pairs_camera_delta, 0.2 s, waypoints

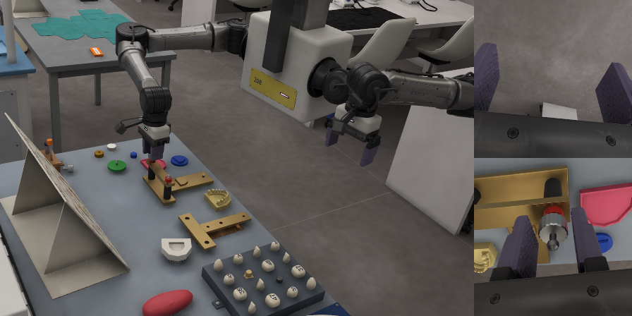R -251 -17 1583, -13 85 52, -60 -48 64, 35. L 265 -20 1258, -13 85 52, -67 -46 58, 94. Base. Camera 948, 13 -85 -52

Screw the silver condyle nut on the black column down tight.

R: position x=+0 y=+0 z=+0 rotation rx=-1.6 ry=+10.6 rz=+6.6 grip=-34 | L: position x=+0 y=+0 z=+0 | base forward=+0 left=+0 turn_left=+0.0
